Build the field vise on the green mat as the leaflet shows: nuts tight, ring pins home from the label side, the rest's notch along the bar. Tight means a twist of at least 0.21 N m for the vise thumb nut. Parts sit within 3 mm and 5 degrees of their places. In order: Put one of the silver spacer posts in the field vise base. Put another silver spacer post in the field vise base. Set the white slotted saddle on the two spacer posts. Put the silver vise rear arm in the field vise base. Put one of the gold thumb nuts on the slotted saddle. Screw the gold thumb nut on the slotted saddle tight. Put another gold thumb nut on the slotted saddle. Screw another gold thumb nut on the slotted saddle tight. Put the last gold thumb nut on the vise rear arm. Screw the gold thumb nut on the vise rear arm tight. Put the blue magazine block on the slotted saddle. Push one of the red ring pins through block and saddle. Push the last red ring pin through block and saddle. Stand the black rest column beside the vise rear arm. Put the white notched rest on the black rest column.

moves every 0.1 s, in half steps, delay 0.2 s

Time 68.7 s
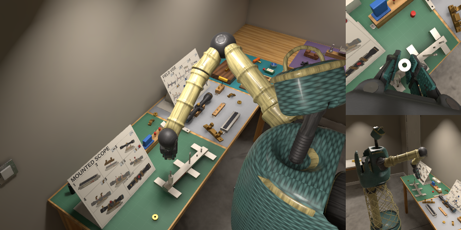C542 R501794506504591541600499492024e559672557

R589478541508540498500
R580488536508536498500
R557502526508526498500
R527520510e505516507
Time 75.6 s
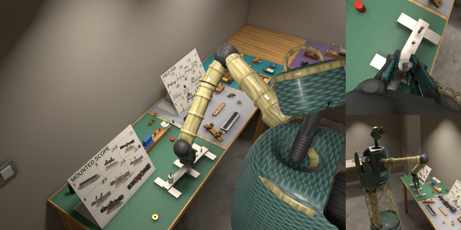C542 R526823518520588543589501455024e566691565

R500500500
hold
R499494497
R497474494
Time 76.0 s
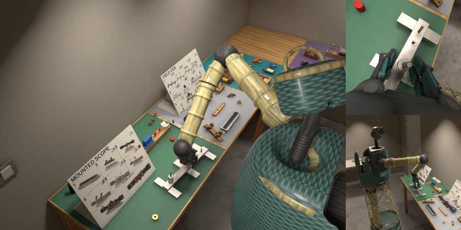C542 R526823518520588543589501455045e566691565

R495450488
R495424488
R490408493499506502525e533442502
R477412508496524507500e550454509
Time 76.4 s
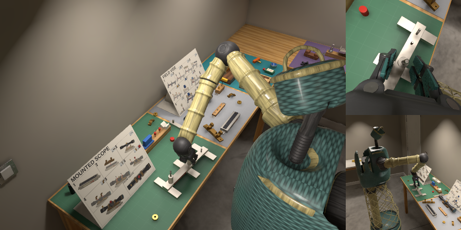C542 R525815516520588543589501455045e567687565

R463430528494544515500e559472516
R449456541492560519500e556490519
R441476546490568522500e549508519
R439488547491570525500e544518519
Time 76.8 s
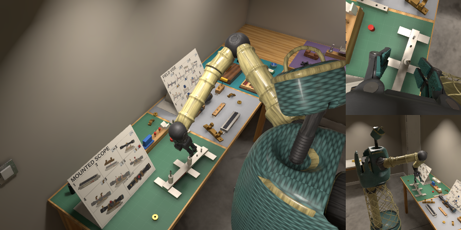C542 R518797521522592533572507431070e580677568

R439490547491570525500e539520516
R441494546490570522500
R440496545490570522500
R437498546490572522500
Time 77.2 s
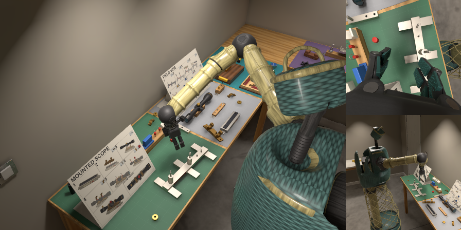C542 R506795529519597517532510406070e586680570

R435498545490572519500
R436498543490572515500
R434500542489572512500
R431502540486572509500e487528502
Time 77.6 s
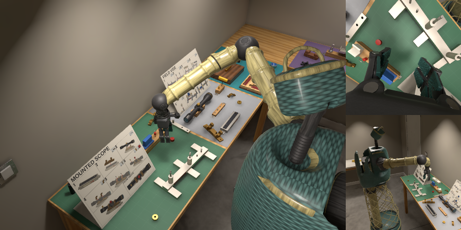C542 R492794539510599501478503402070e590684572

R432504538484572505500
R432506538483572502500
R431508536482572499500
R428508532480572499500
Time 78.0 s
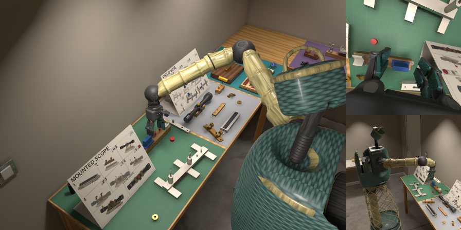C542 R476794549501599484426490433070e585691572

R428508532478570495500
R428510529476568494500
R426514528474570493500
R423516525474570493500
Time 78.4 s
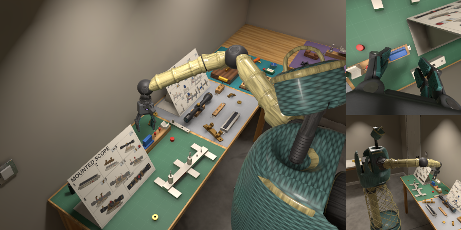C542 R462795556494595471404487476070e579695571

R420518518474568493500
R413524505474566493500
R409530492476562494500
R418538467484542496500
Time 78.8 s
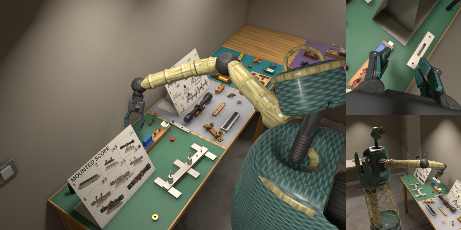C542 R445799561481589458404493528070e569704568

R433542448494520499500
R452536445
R467530455502502501500
R480522469
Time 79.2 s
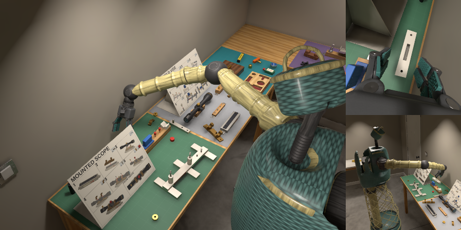C542 R428807553472585455415501553070e554713561

R487516477
R493512487
R496508491
hold
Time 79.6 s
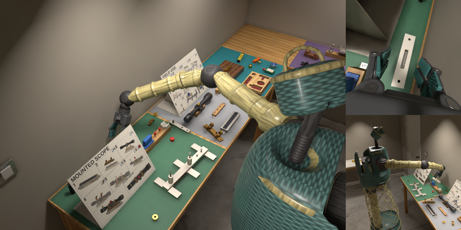C542 R425811548472585455415500553070e551715558

hold
R500500500
hold
hold
hold
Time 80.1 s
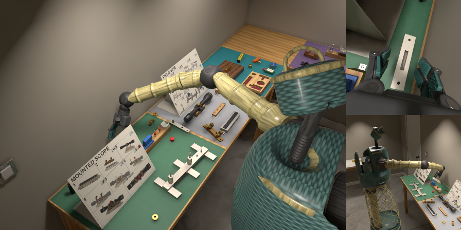C542 R424812548472585455415500553070e551716558

R495518497
R489538494
R484556491
R481558492
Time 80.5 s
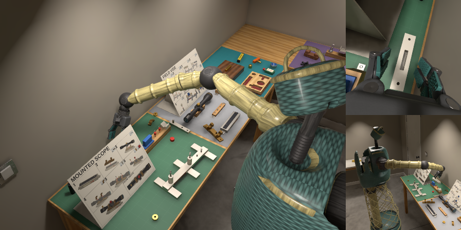C542 R424814548472585455415500553070e550717558

R485550490
R489540487
R492528489
R495520488
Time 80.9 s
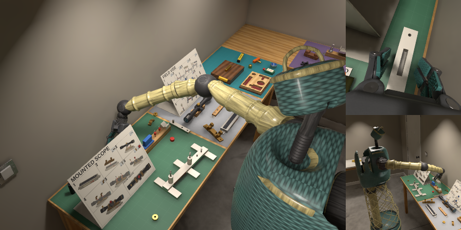C542 R420826546472585455415500553070e544725553

R495510493500502500500
R498508495
R499504497
hold
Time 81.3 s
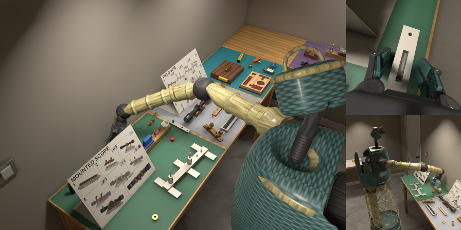C542 R419830544472585455415500553070e542729551

hold
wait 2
R501500498500500500460
R501500498500500500460
R500500500500500500460
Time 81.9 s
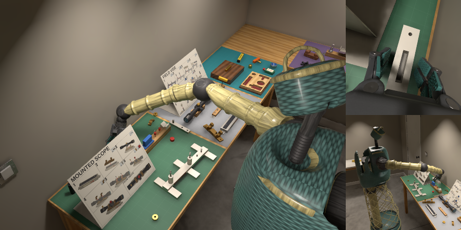C542 R419830544472585455416500554070e542729551

R500500500500500500460
R498500499500500500490
R498500499500500500490
R503486499500500500490
R507464499
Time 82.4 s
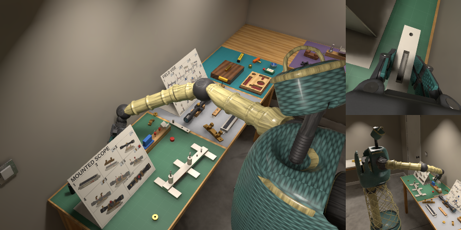C542 R419830544472585455416500553044e542729551

R517442514
R534430539502498501500
R550432559502496501500
R558438570500496500500
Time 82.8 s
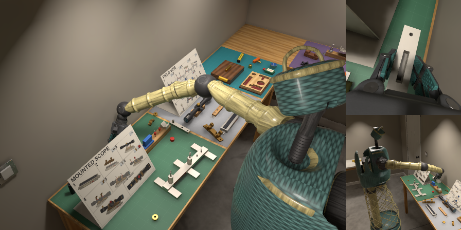C542 R421822546472585456416500554044e548722556

R560444573500494500500
R563446573502492501500
R567444566508486502500
R577442555512474502500
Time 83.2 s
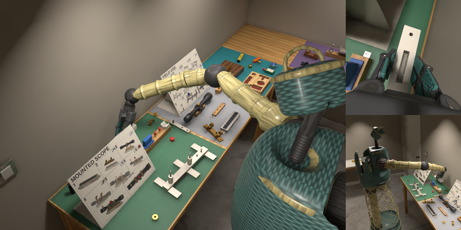C542 R432811559472585456414498551044e558716563

R584442538519458503500
R590448519523444503500
R588456497527434505500
R580462482528430506500
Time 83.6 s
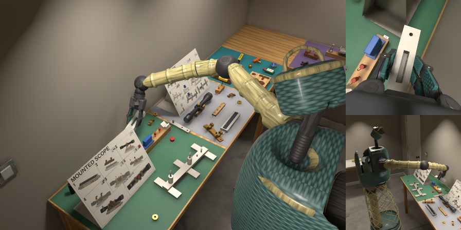C542 R451798571480590461405491528044e575704570

R572468468528428503500
R567474464527428501500
R562478461523426499500
R559480457520424497500
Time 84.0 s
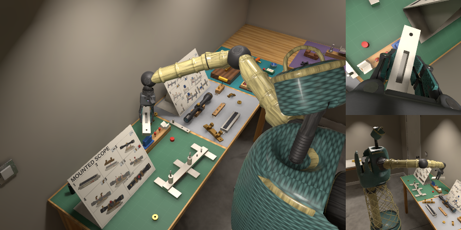C542 R468791567493596474404486475044e586693573

R553482456517424493500
R550484454516426491500
R544486451514426487500
R541488449511424483500e486480492
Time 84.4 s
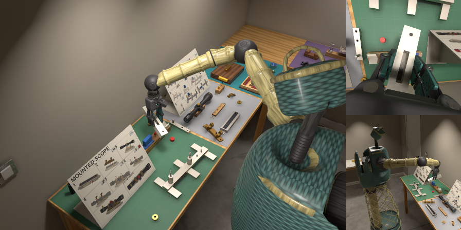C542 R480788560504599487427494432044e590688573

R539490448510424481500
R536492449510426481500
R533494447509426480500
R531496442508426477500
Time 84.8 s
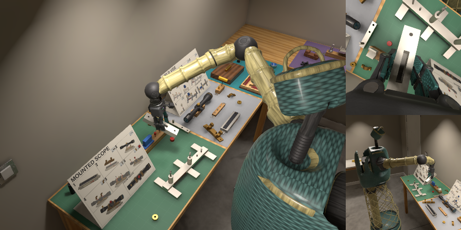C542 R489787549518598503474508404044e588683572

R527498437509426475500
R519502431507428474500e441484475
R509510423503432472500
R499520418501438469500
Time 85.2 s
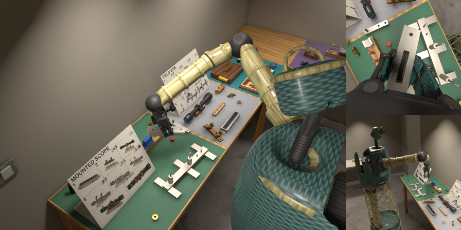C542 R496786538526594522530514406044e580678568

R492524426500450470500
R491526445500466479500
R496524469499482488500
R501524489
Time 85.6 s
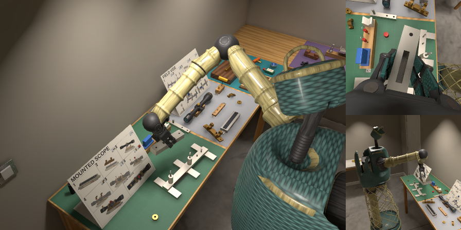C542 R497790522532587538571505429044e562677560

R501518498
R498512499
R499506497
R499502497
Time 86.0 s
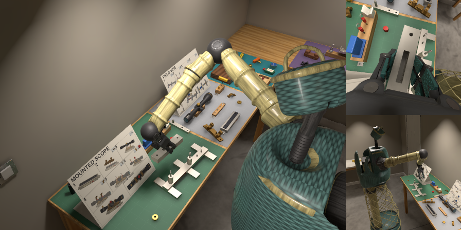C542 R496796518533585540576500435044e555680557

hold
R500500500
hold
hold
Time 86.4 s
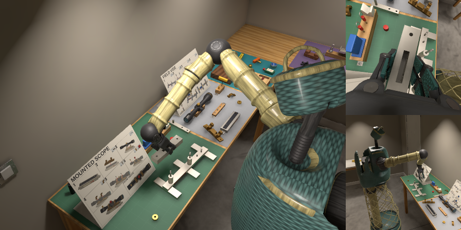C542 R496797518533585540576501435044e555680557

hold
hold
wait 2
R516498483500498500500
R536496467e507500504
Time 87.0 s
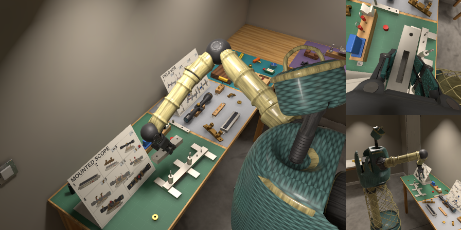C542 R496797518533585540576501435044e555680557

R550494457
R556494451500500500500
R550496454500500500500
R540498463
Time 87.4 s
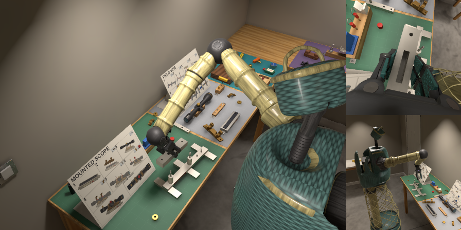C542 R504796511532585541577501436044e556680558

R528500474
R518502483500500500500
R511504488
R506506494
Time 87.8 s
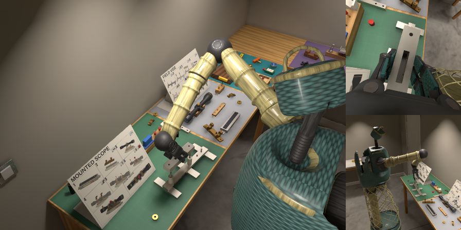C542 R512796504532585541577501436044e556679557

hold
hold
hold
R501500498
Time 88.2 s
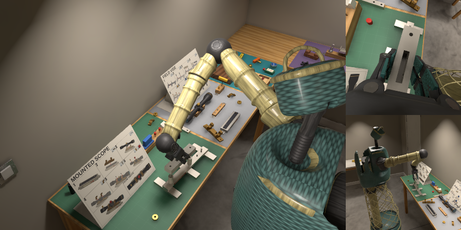C542 R513797503532585541577501436044e555679557

hold
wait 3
R500502500
R498504499
R498506499
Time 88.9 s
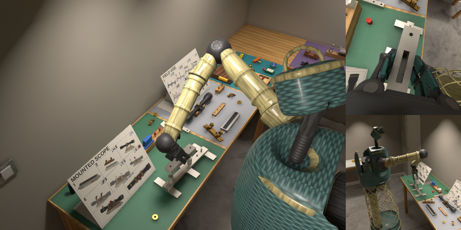C542 R513798503532585541577501436044e555679557

R501508498
R501508498e499512502
R501506498
R500498500
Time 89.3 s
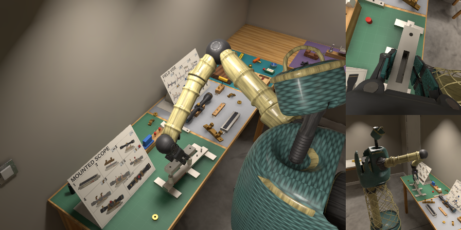C542 R513800503532585541577501436044e555681557

hold
hold
R499498497
hold
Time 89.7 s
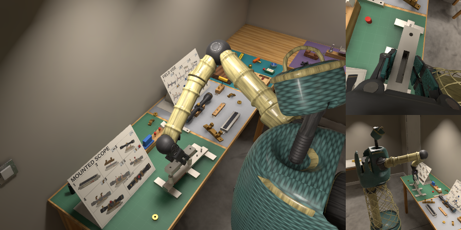C542 R513800503532585541577501436044e555681557

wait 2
R498498499
R496496500
R497496501
R500498500
